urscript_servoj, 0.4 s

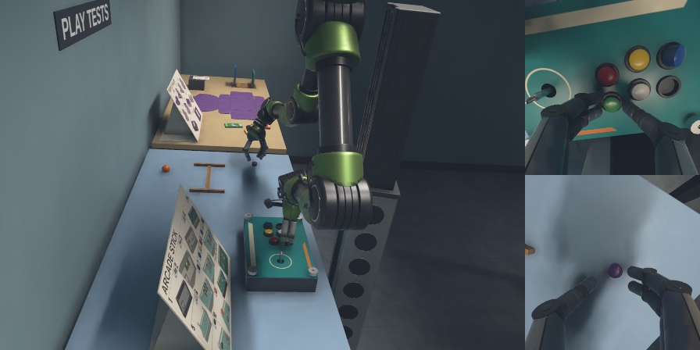R joints 63 9 70 38 -93 69, 322 -550 46, 0 0 -100, -71 -71 0, 42, tips 0 -30 146, 12 29 146, -12 29 147. L joints -73 -44 117 19 -36 150, 105 72 80, 0 0 -100, -1 -100 0, 27, tips 0 22 146, 12 -21 147, -12 -21 146. Torso joints 844. Base. Camera 81 1106 820, 10 -88 -46, -98 -16 8
servoj([1.1035, 0.1557, 1.2267, 0.6582, -1.6255, 1.2090]) # right
rq_move(171) # right
set_thumb([0.000, -0.030, 0.146]) # right
set_index([0.012, 0.029, 0.146]) # right
set_middle([-0.012, 0.029, 0.147]) # right
servoj([-1.2676, -0.7711, 2.0428, 0.3374, -0.6242, 2.6218]) # left
rq_move(201) # left
set_thumb([0.000, 0.022, 0.146]) # left
set_index([0.012, -0.021, 0.147]) # left
set_middle([-0.012, -0.021, 0.146]) # left
set_torso([0.844])
set_base([0.000, 0.000, 0.0000])

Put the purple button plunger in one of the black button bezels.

servoj([1.1091, 0.1860, 1.1255, 0.6558, -1.5728, 1.1613]) # right
rq_move(191) # right
set_thumb([0.000, -0.025, 0.146]) # right
set_index([0.012, 0.025, 0.146]) # right
set_middle([-0.012, 0.024, 0.147]) # right
servoj([-1.1350, -0.7646, 2.0980, 0.4216, -0.7291, 2.4687]) # left
rq_move(189) # left
set_thumb([0.000, 0.025, 0.146]) # left
set_index([0.012, -0.024, 0.147]) # left
set_middle([-0.012, -0.024, 0.146]) # left
